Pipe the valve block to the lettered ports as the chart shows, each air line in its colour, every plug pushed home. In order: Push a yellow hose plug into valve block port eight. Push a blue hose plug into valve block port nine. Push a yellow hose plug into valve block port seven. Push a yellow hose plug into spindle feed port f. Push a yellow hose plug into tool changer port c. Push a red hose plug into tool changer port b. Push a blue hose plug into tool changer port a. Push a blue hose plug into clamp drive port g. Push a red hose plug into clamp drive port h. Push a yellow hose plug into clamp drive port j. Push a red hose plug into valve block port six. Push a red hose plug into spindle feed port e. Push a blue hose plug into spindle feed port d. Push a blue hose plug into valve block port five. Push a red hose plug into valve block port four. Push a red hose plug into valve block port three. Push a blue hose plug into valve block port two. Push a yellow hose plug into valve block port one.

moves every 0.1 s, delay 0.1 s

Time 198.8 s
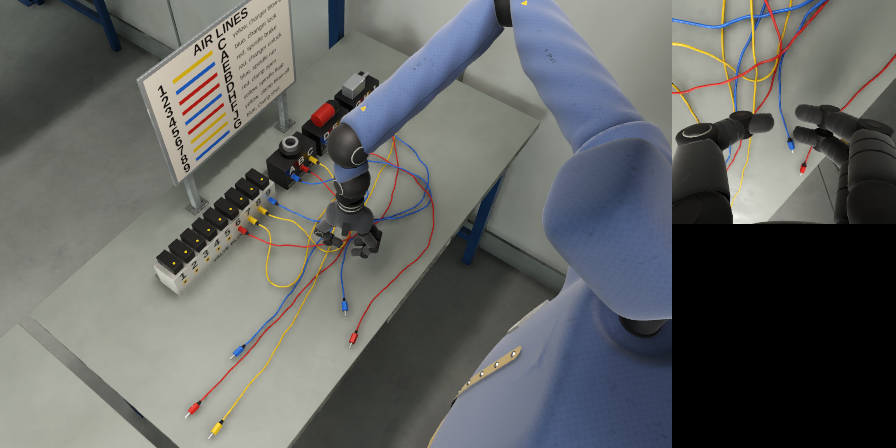C556 R507820443499600500599501487023t500477659i515522660m485522660e580679501

R497508454500482499500
R498512462500488499500
R499515474500494500500
R500514485
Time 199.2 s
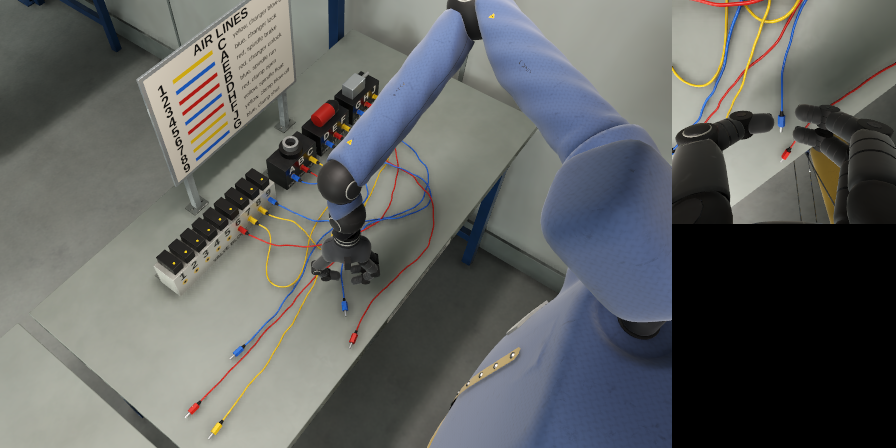C556 R506825427500600500600500507023t500477659i515522660m485522660e566685497

R501511494
R501506498500500500500
hold
hold
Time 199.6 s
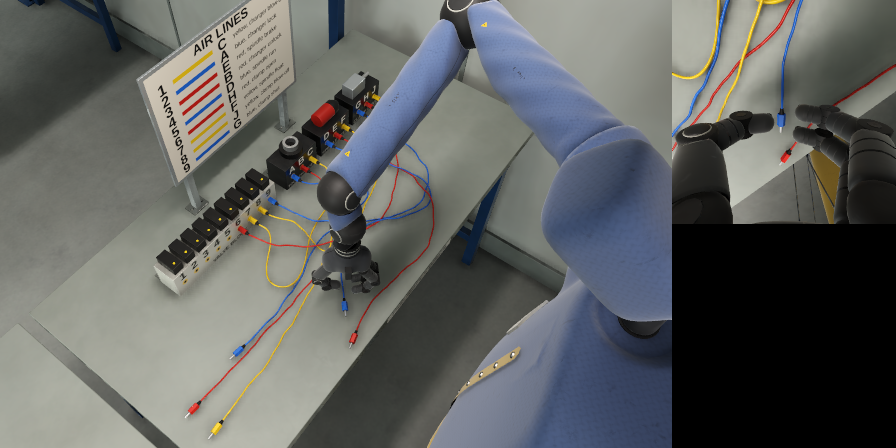C556 R506829426500600500600500507023t500477659i515522660m485522660e565688497

hold
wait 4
R500507496500499500500
R499515495e496510498
R499521494500499500500e495515497
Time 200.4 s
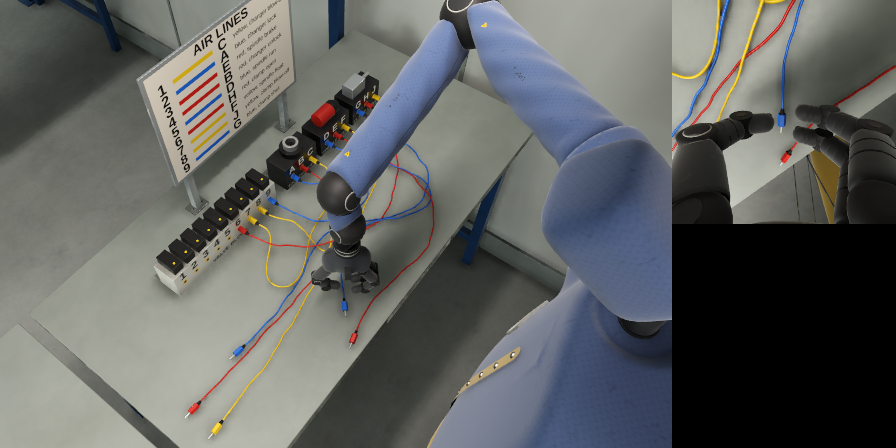C556 R506830426500600500600500508023t500477659i515522660m485522660e565689496

R500522495500498500500e497517497
R500519496e499515498
R500515498e502512500
R501510498e501507500
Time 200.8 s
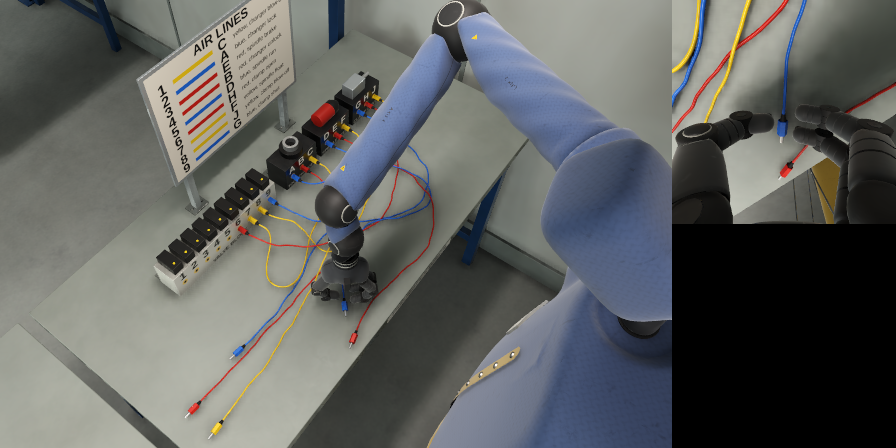C556 R506840424500600500600500510023t500477659i515522660m485522660e562696495

R500505499e503505501
Re503503501
hold
R501499498
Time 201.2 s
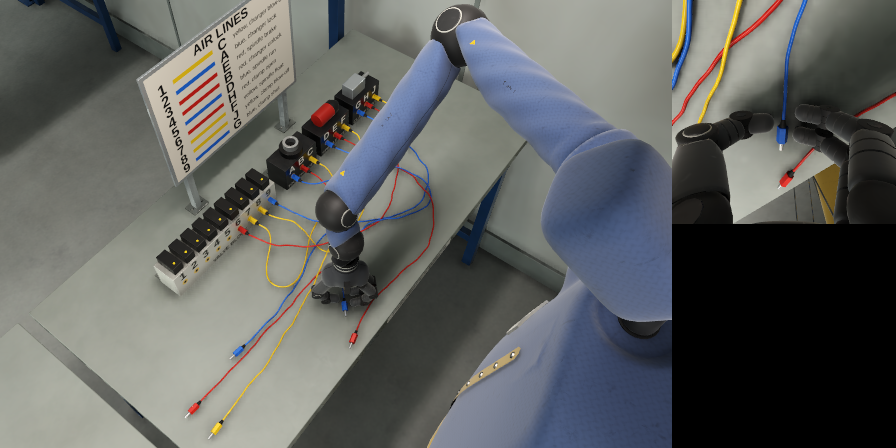C556 R506843424500600500600500510023t500477659i515522660m485522660e562697494

hold
hold
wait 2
R500500499
hold
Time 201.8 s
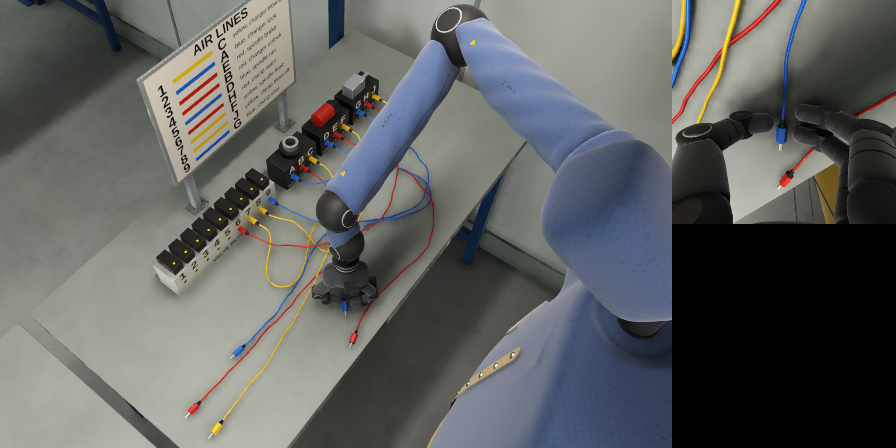C556 R506843424500600500600500510023t500477659i515522660m485522660e562697494

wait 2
Rt500506500i500495500m500495500
hold
Rt500505500i500495500m500495500
Rt500503500i500495500m500495500
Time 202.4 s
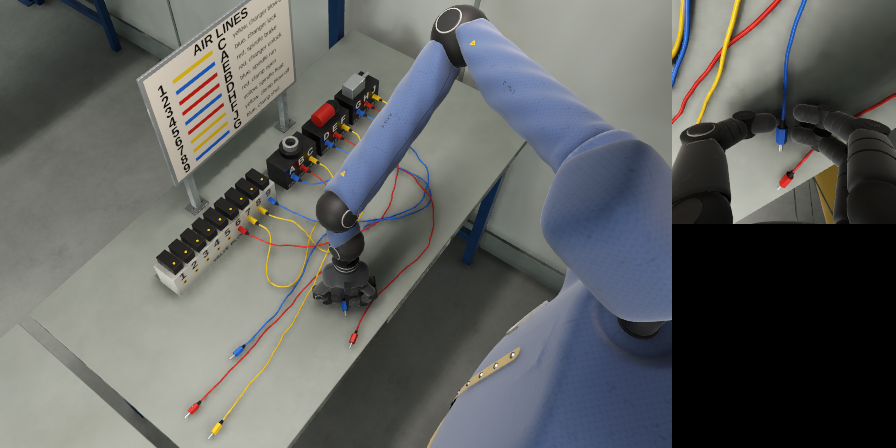C556 R506843424500600500600500510015t500481659i515519660m485519660e562697494

Rt500503500i500495500m500495500
Rt500503500i500495500m500495500
Rt500504500i500495500m500495500
Rt500501500i500495500m500499500
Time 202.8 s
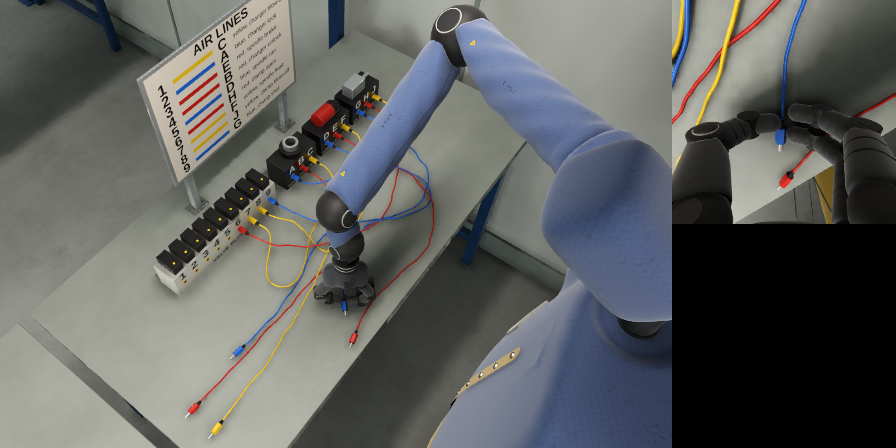C556 R506843424500600500600500510006t500485659i515513660m485513660e562697494

Rt500499500i500495500
Rt500498499i500495500m500501499
Ri500495499
Rt500502499i500500499m500499499
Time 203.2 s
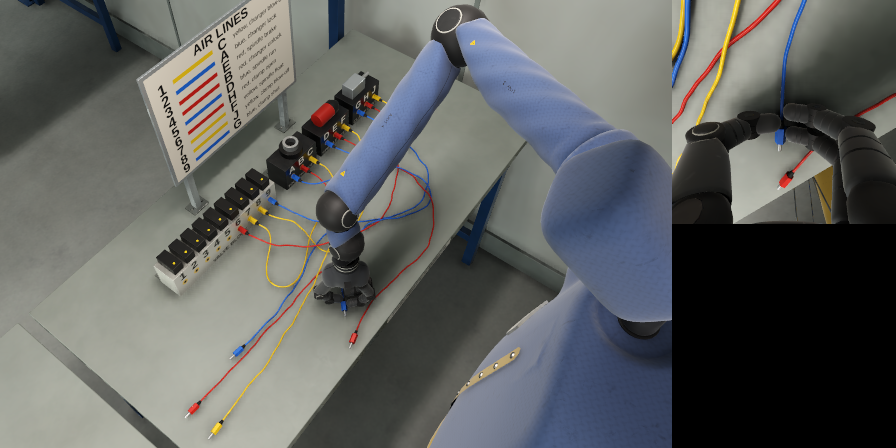C556 R506843424500600500600500510004t500484659i515507660m485513660e562697494

Rt500504498i500500499m500497499
Ri500500499
R500496499
R500492499
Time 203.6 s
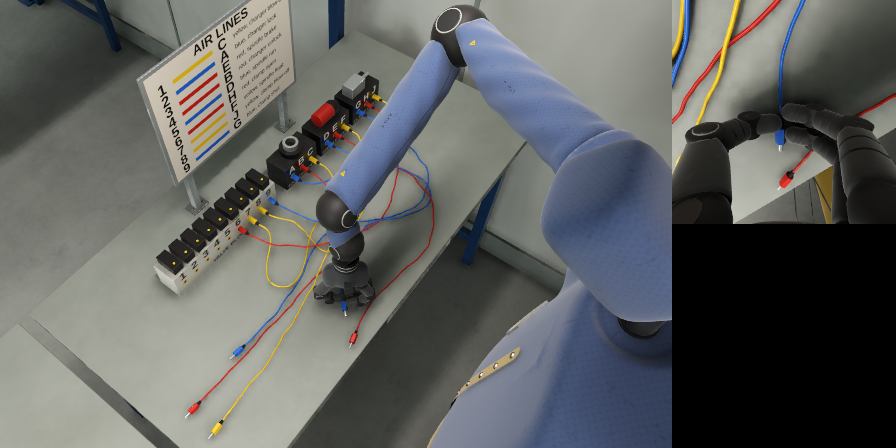C556 R506843424500600500600500510001t500486658i515506660m485512660e562697494

R500488500
R500484501500501500500
R499478503500504500500
R497473504500507500500
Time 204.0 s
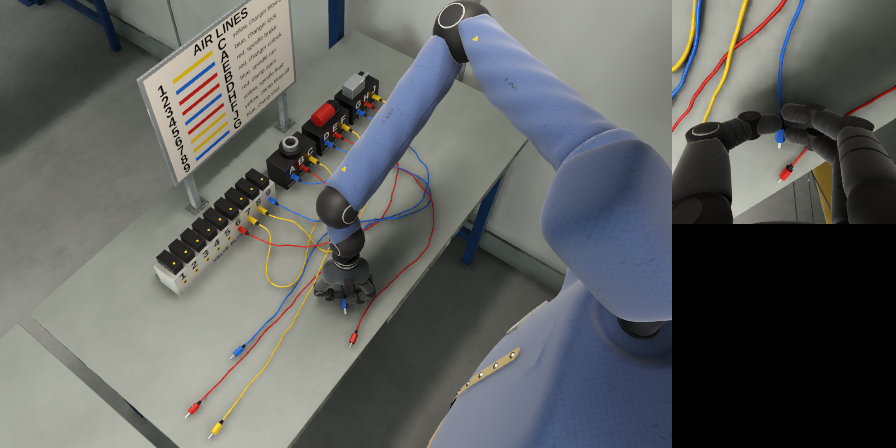C556 R506838425500600500600500508001t500486658i515506659m485511659e564693496

R494473505500512500500
R490476506499517500500t500503499e506485503
R485479507499522500500i500498499m500498499
R481482508499525500500t500503499m500497499
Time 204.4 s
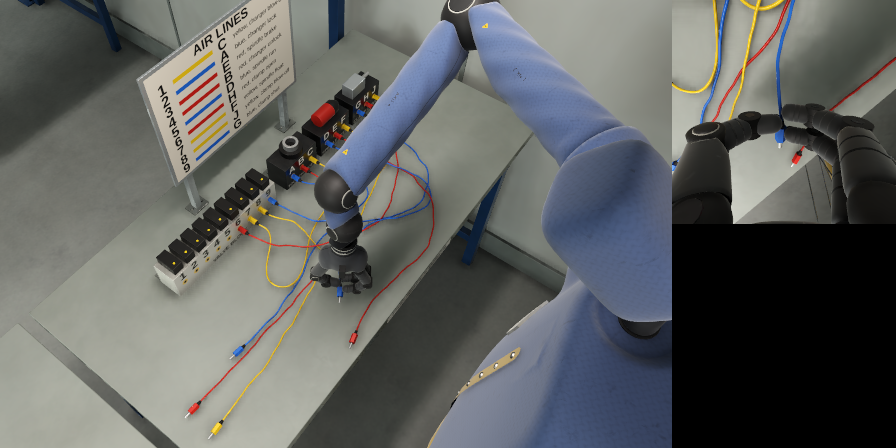C556 R503828428499600499600501491000t500486658i515506659m485511659e566688497

R478485508499527501500t500504498i500497499
R476488509499528501500m500496499
R476491508500527501500t500504498i500497499e497502499
R475493508500527501500e494500498
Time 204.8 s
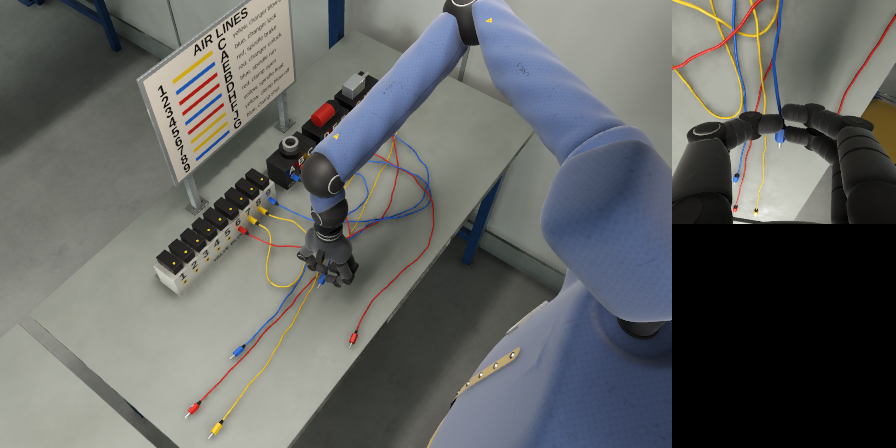C556 R493821432497600498586501448000t500487658i515506659m485511660e565686497

R473495507500527502500t500504498i500496498
R473497507500527502500m500496498
R474497508500527501500
R474497508500527501500
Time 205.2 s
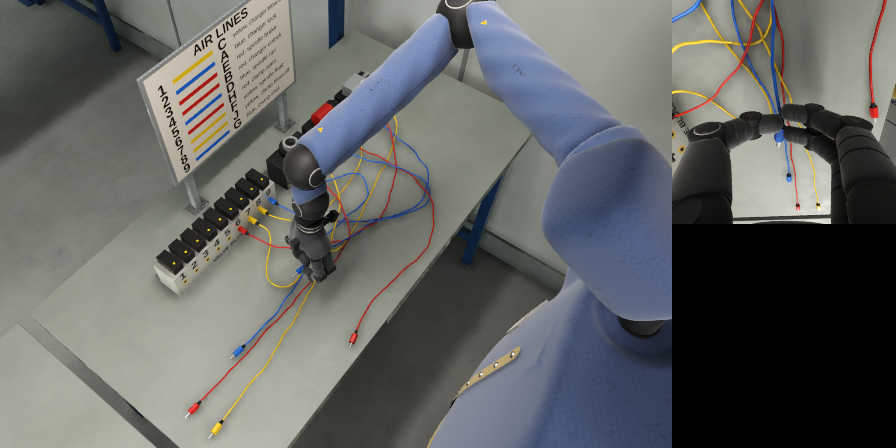C556 R481820436495600500558503418000t500487658i515505659m485510660e561688495

R474499507501527502500e490506496
R474499507501527502500e487506494
R474500508501527502500e486508493
R475501508501527502500e487510493
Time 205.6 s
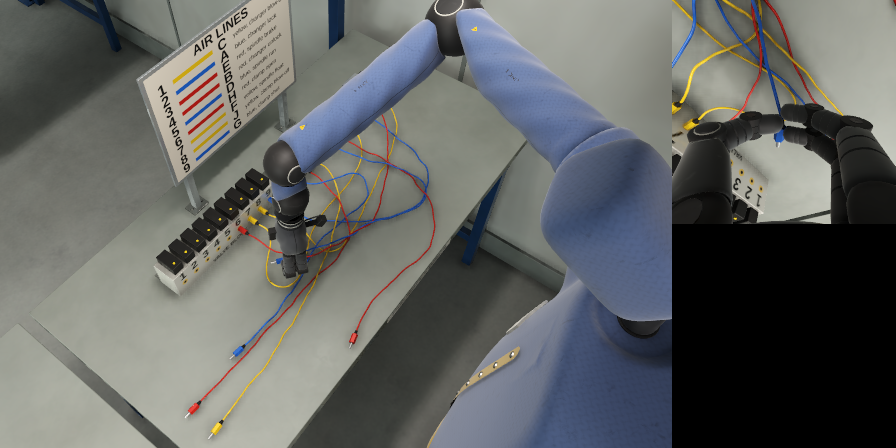C556 R469820441493600502520504402000t500487658i515505659m485510660e556691492

R474502508501527501500t500505498e485511492
R475503508501527501500e484511491
R474505509501527501500e483512490
R474507510502527502500e481513488
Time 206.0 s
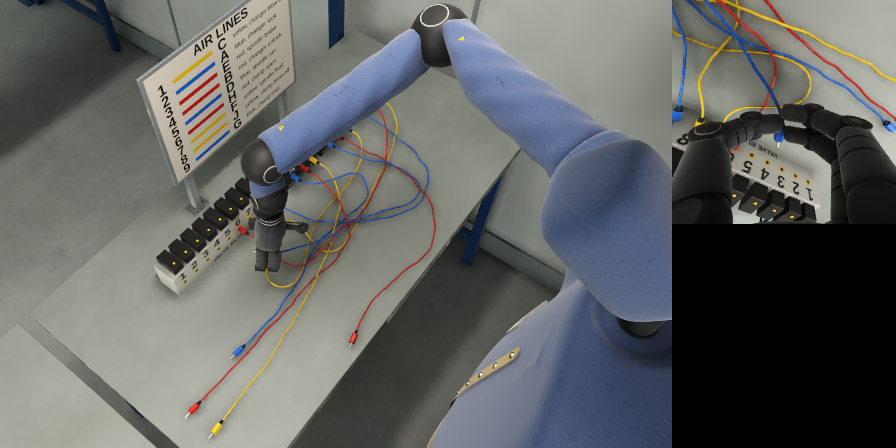C556 R458822445494600506478505402000t500488658i515505659m485510660e548695488

R474511512502525501500
R474514513501519501500
R477515512501511501500
R483515511501505501500
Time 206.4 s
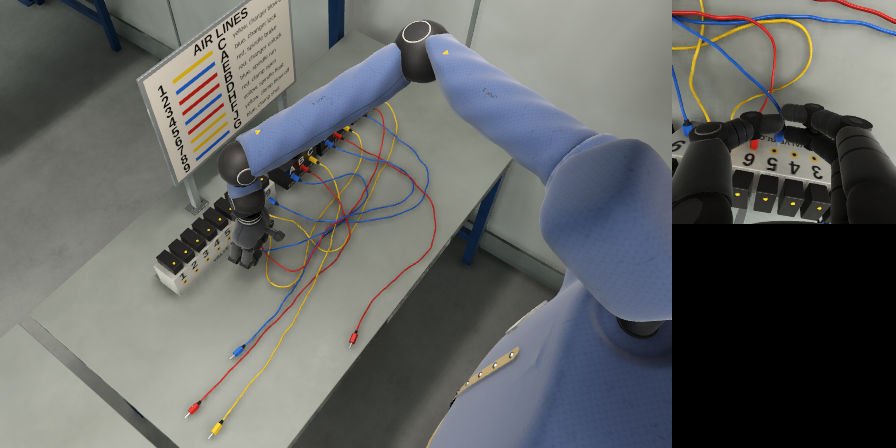C556 R447828451496599509448505415000t500488658i515505659m485510660e540701483

R488512508
R494507504
R497503501
hold
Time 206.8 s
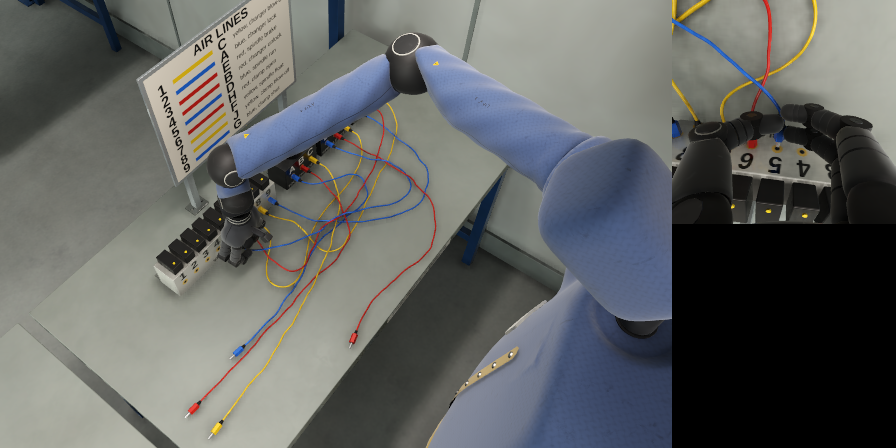C556 R442832454496599510445506416000t500488658i515505659m485510660e538704481

hold
hold
hold
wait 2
R498500501503500503500
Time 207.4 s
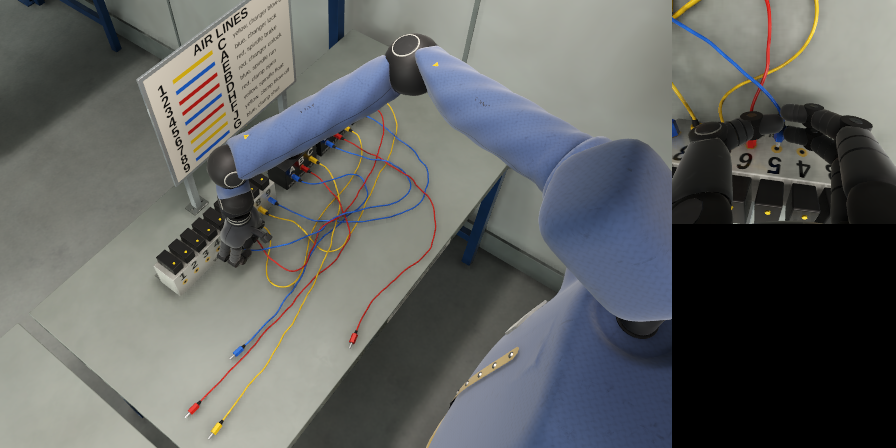C556 R442833455495599510446506416000t500488658i515505659m485510660e538704481

R497502503505499506500
R497503502503499505500
R497503502
R496502501
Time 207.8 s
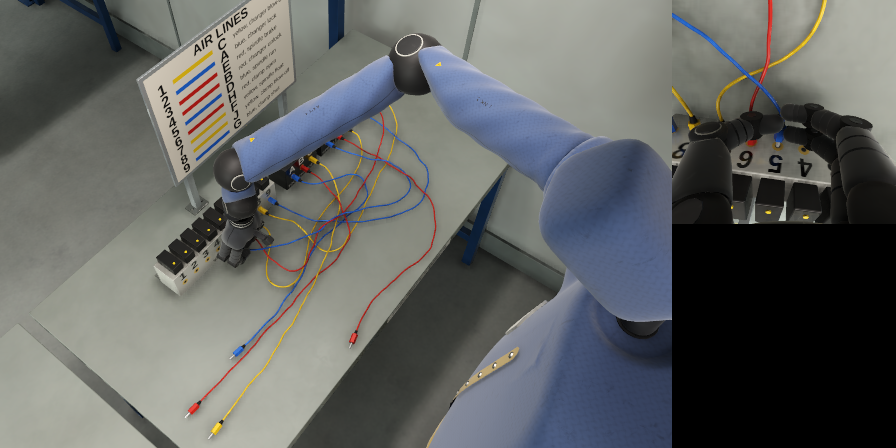C556 R440835456489598514446506416000t500488658i515505659m485510660e540705482

R496501501
R496499501
R496498502m500496498e496498498
hold
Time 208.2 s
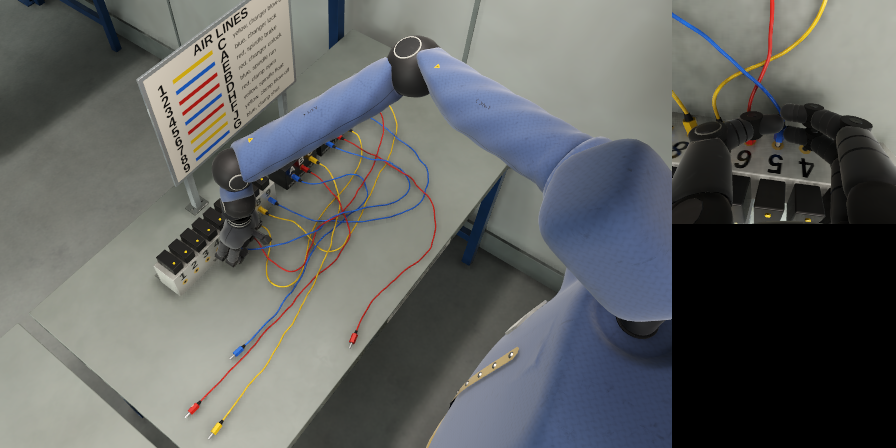C556 R439835457489598514446506416000t500488658i515505659m485510660e540705482

hold
hold
R496498503t500505497i500496498m500495497
R492497505t500508495i500493497m500492496
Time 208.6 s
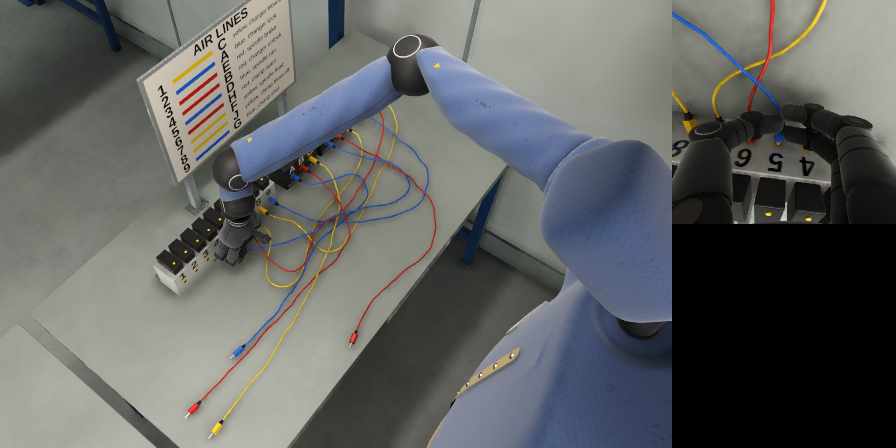C556 R438835458489598514446506416000t500488658i515505659m485510660e539704481

R491497505501500500500t500509495
R490497506i500493496
R490498506
R491498506i500493496
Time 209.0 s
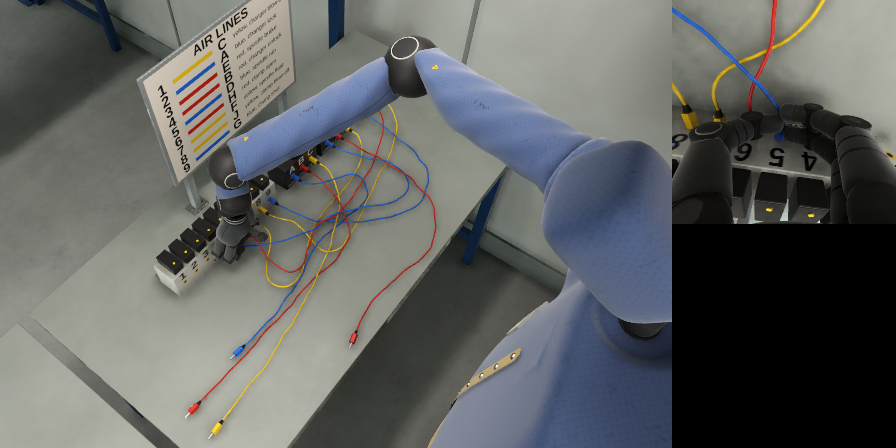C556 R437835459489598514446506416000t500488658i515504659m485510660e537705480

Rm500491495
hold
R495497503
R498497500
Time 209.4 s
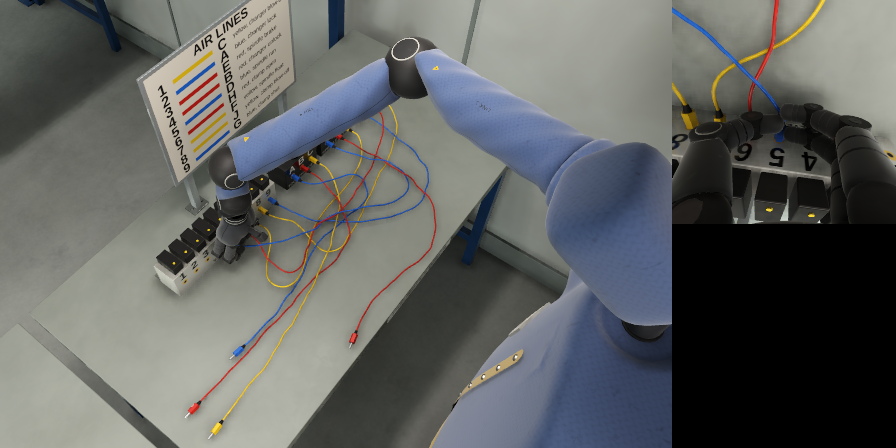C556 R437835459489598515446506416000t500488658i515504659m485511660e538705480

R500497499
R501497498
hold
hold
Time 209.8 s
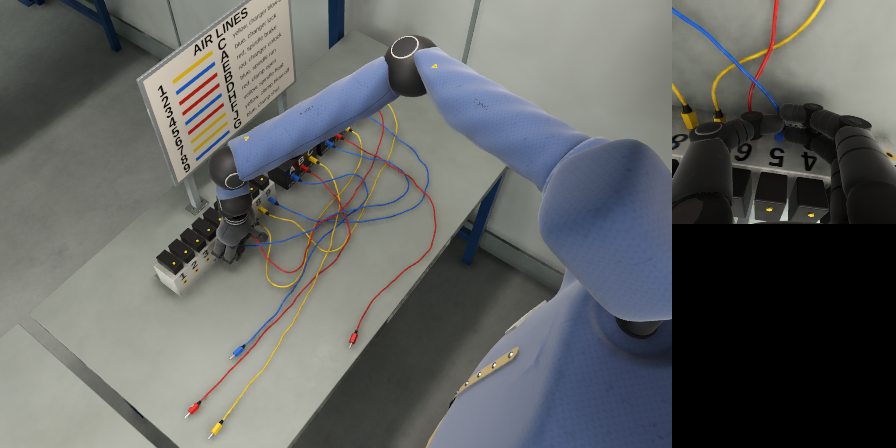C556 R437835459489598515446506416000t500488658i515504659m485510661e538705481

Rt500507496i500495497m500493496
R501498498t500500498i500504499m500501497
Rt500491500i500514500m500509499
Rt500488502i500517501m500511500
Rt500489501i500514501m500510501
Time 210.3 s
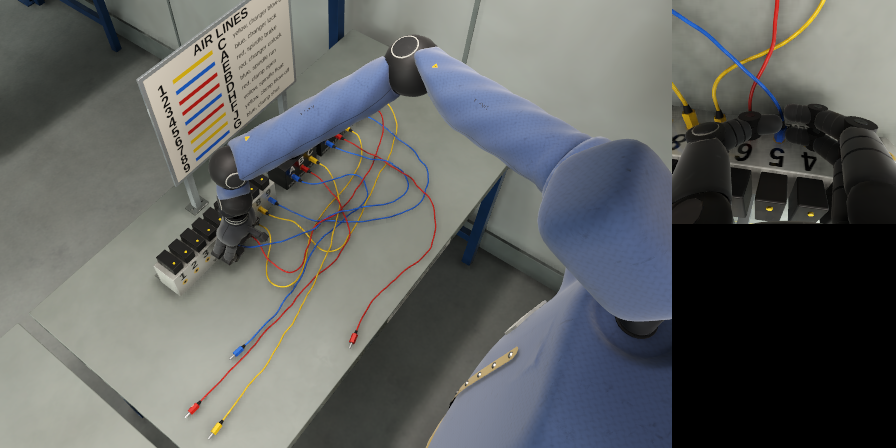C556 R437835459489598515446506416013t500481658i515515659m485517660e538704481

Rt500495501i500507501
Rt500499499m500502500
hold
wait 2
R502496497
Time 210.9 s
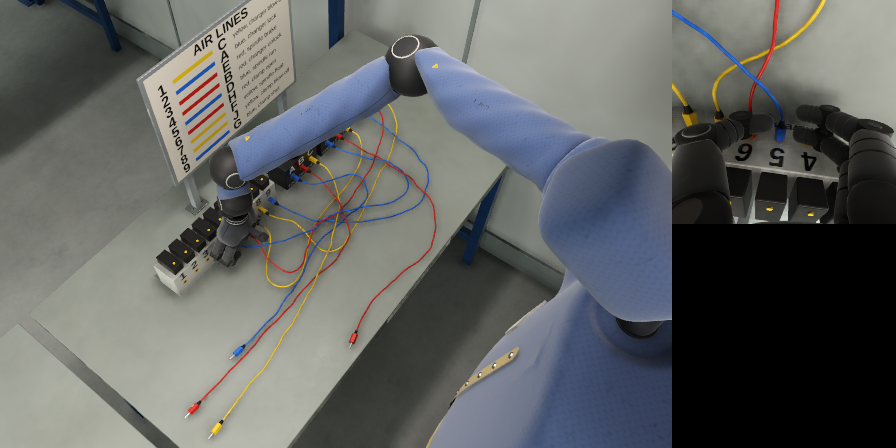C556 R437835459489598515446506416023t500477658i515522660m485522660e538705481

R505492494
R510485491
R515479486500499500500
R516476477499495499500e506486506
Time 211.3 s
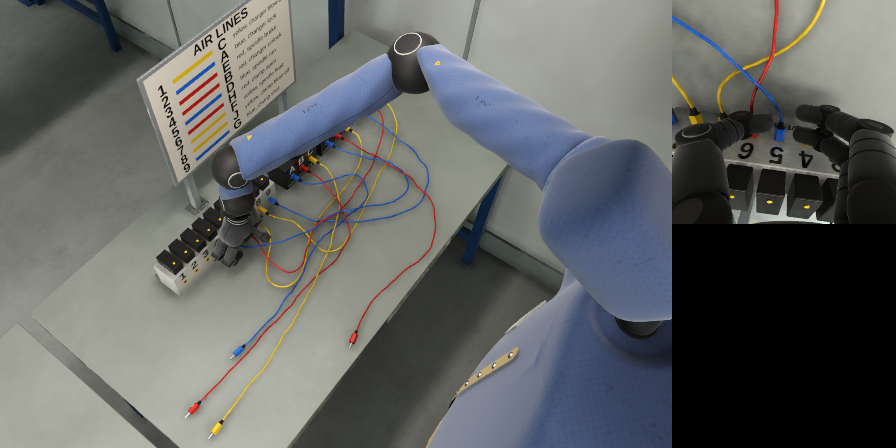C556 R439832457489598515446506416023t500477658i515522660m485522660e540703482

R512475465499489499500
R506479455499483498500
R500485448498478497500
R494489445498474496500
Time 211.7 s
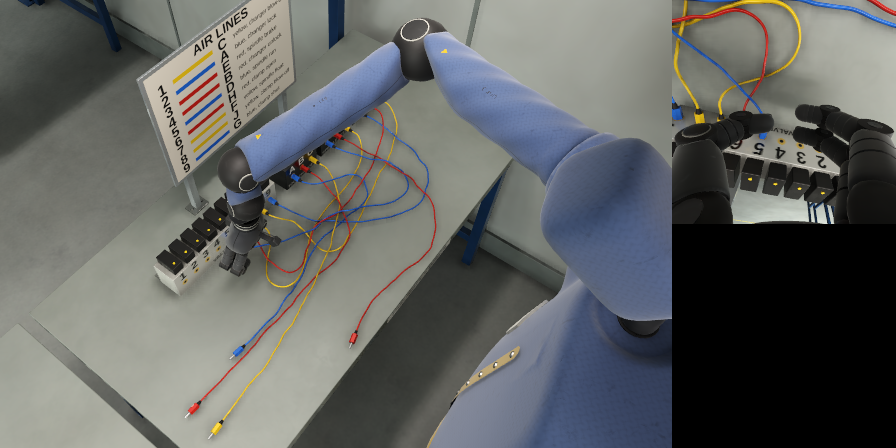C556 R445822443487598512460506409023t500477658i515522660m485522660e541697484

R490493445498473496500e471494481
R488496445498473496500e470495479
R487497445499473497500e467496475
R486498445499473497500
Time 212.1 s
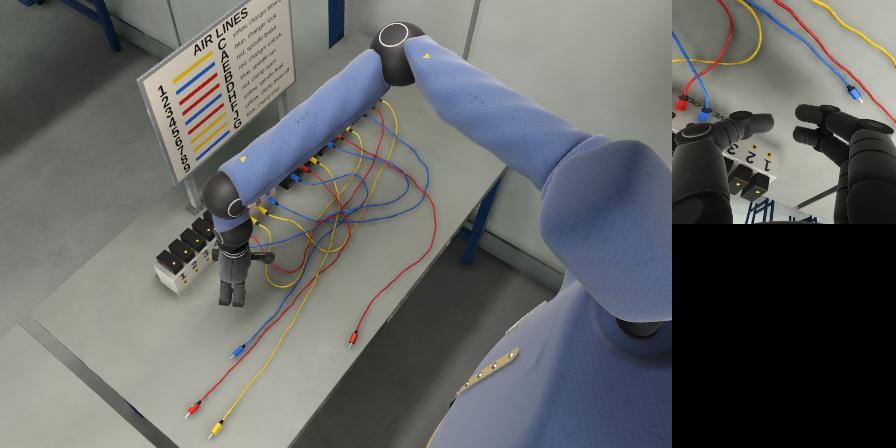C556 R441819420489599504499504400023t500477658i515522660m485522660e529694476

R486499445499473496500
R486499446500474496500
R486499445500474497500
R486501446500474497500e465497460
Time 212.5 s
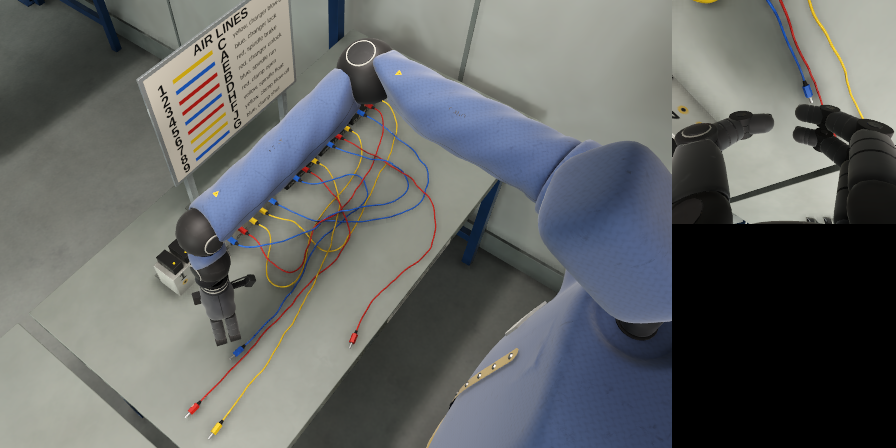C556 R434819393495600500544502410023t500477658i515522660m485522660e509692458

R486503445501474497500e464496455
R486505446501477498500e466499454
R488508452501483498500
R490511464501489499500
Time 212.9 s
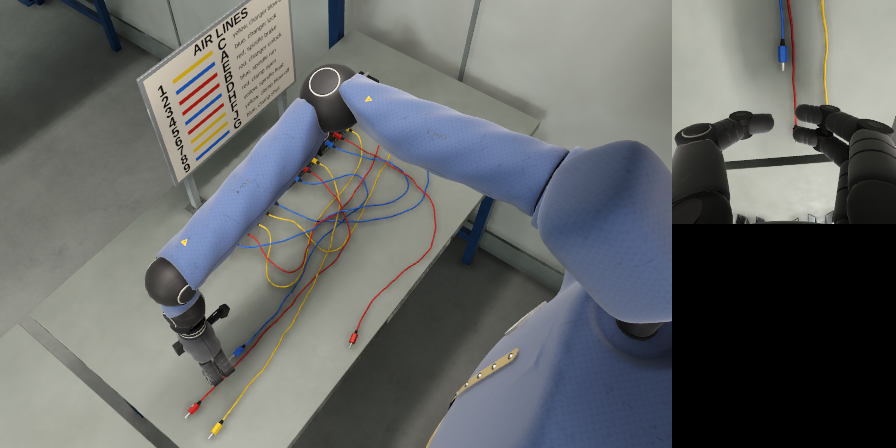C556 R428821373499600499571500429023t500477658i515522660m485522660e498691443

R495515476500495500500
R498515487
R499510496500500501500
R500505499
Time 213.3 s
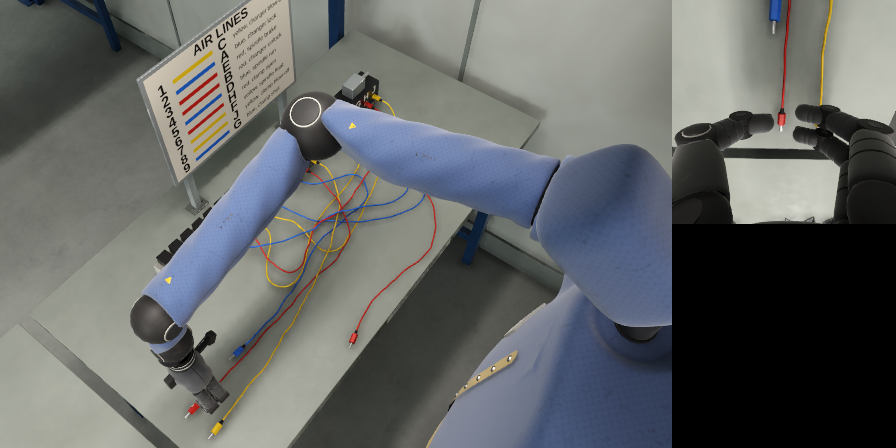C556 R425828361501600500578499437023t500477658i515522660m485522660e491696432

hold
hold
R501499499
hold
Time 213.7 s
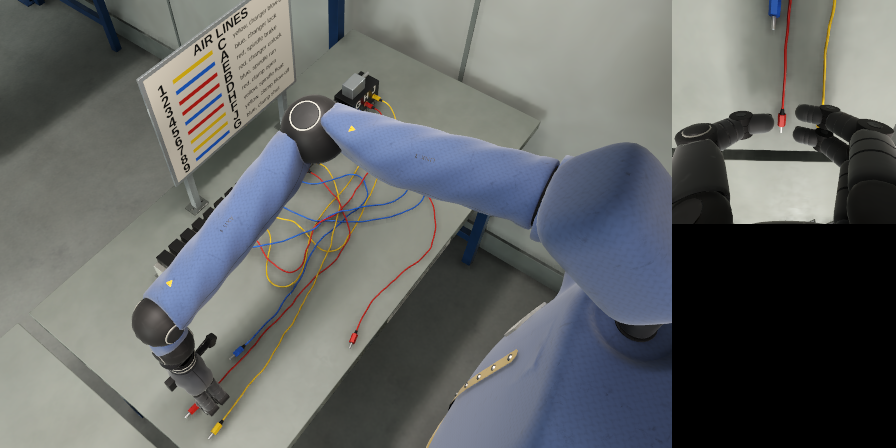C556 R425829361500600500578500437023t500477658i515522660m485522660e491696432

hold
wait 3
R499507497
R497516496
R496522495
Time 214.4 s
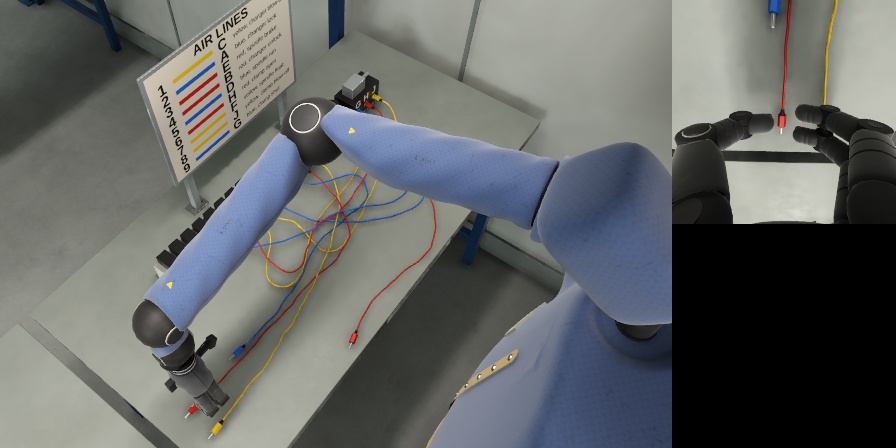C556 R424831361500600500578500437023t500477658i515522660m485522660e491697431

R496522496
R499520497
R500515498
R500510499
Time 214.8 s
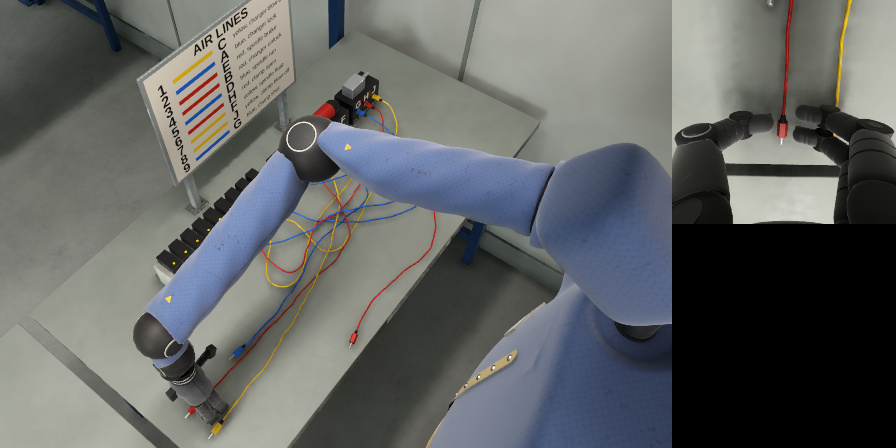C556 R423841360500600500578500437023t500477658i515522660m485522660e490705427

R501505500
R501502500
R501500499500499500500
R501499499
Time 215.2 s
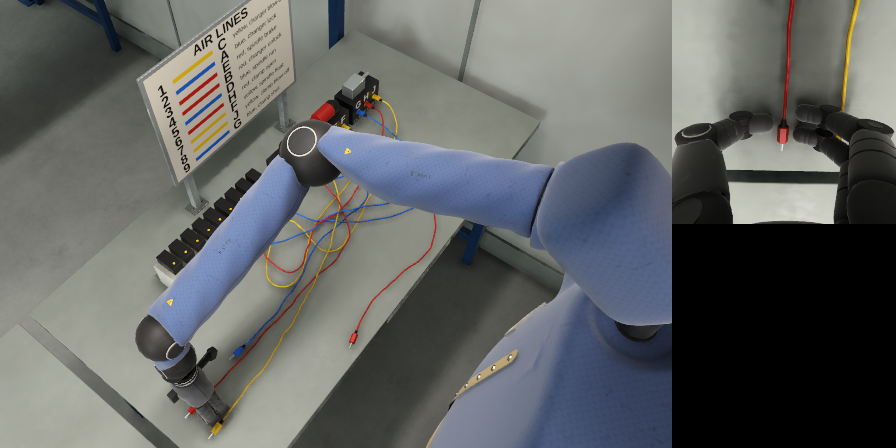C556 R423843360500600500578500437023t500477658i515522660m485522660e491707427

hold
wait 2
Rt500506501i500495500m500495500
hold
Rt500505500i500495500m500495500
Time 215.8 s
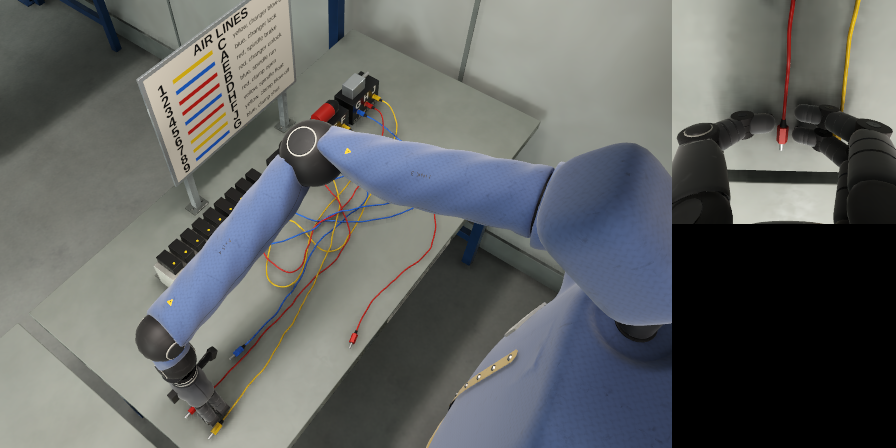C556 R423843360500600500578500438016t500481659i515519660m485519660e491706427

Rt500503500i500495500m500495500
Rt500503500i500495500m500495500
Rt500503500i500495500m500495500
Rt500504500i500495500m500495500
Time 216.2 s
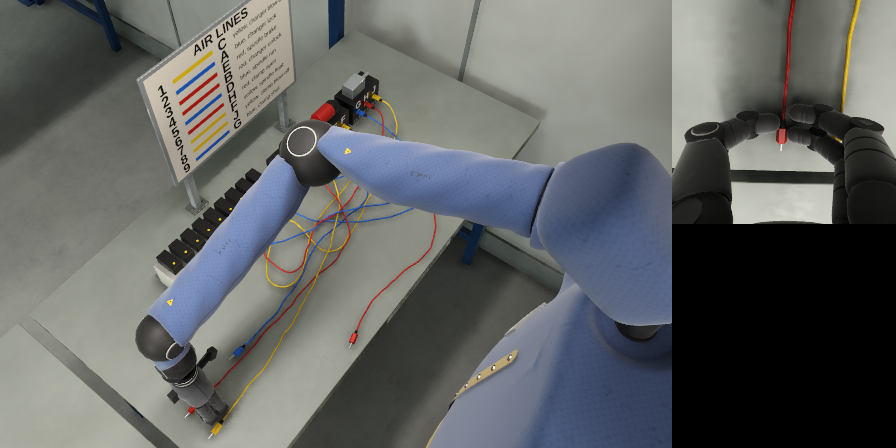C556 R423843360500600500578500438006t500484659i515513660m485513660e491706427

Rt500501500i500495500m500499500
Rt500499500i500495500
Rt500502498i500499499m500497498
Rt500504497i500499498m500496498
